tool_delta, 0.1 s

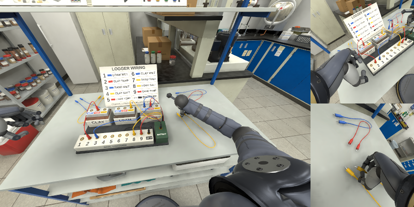R 205 554 490, 0 100 -2, 75 1 67, 0, tips 16 36 106, 19 55 108, 6 45 63, -10 41 57, -22 41 52. L -446 328 218, 34 94 -4, -14 1 -99, 14, tips 17 -27 107, 17 -68 108, 6 -43 74, -10 -41 66, -21 -39 60. Base. Head -22 42. Camera 571, 0 67 74, 100 0 0

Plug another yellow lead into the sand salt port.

R503496487504495490500t504517490i504483489m500500499r500500500l500500500 L500500500500500500501t500500500m500500500l501500500 B500500500 E501500
